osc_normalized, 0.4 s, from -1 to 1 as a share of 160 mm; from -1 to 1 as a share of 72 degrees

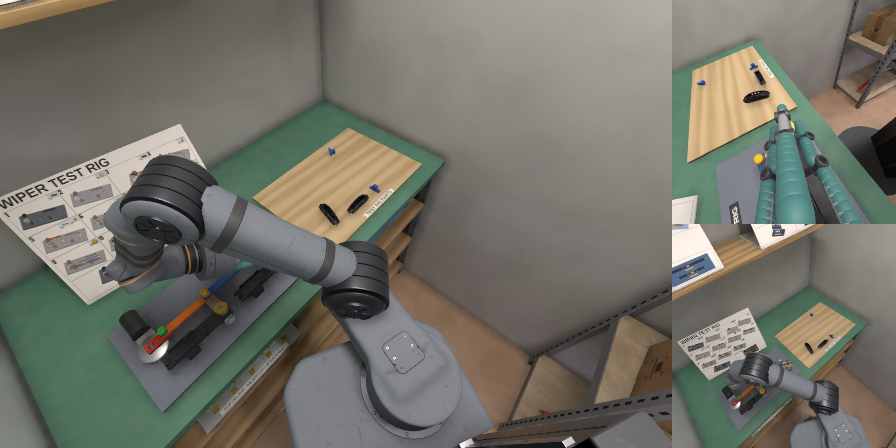R 442 124 128, 22 -85 -47, -80 -44 42, 31. Camera 10 143 731, 57 -21 -79, -35 -94 0

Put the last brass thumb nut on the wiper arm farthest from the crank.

[0.001, 0.004, -0.009, 0.000, 0.000, 0.000, 1.00]
